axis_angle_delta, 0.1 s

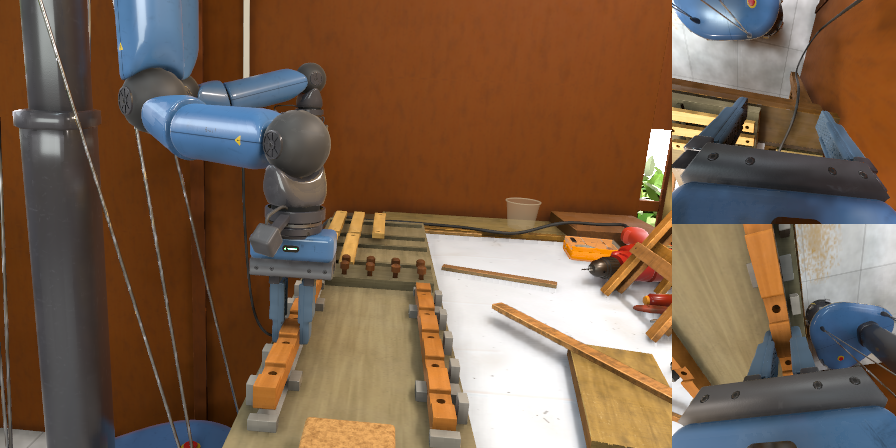R 283 -482 59, 0 -3 -100, -98 22 0, 21. L 364 305 137, 0 -1 -100, 21 98 -1, 94. Base. Camera 241 -1128 349, 13 96 -24, 99 -13 4

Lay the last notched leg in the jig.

right position: 0.0 0.2 -0.3; rotation: 0.96 -0.27 -0.08 0.2; gripper: 0.0
left position: 0.0 0.0 0.0
base: 0.0 0.0 0.0
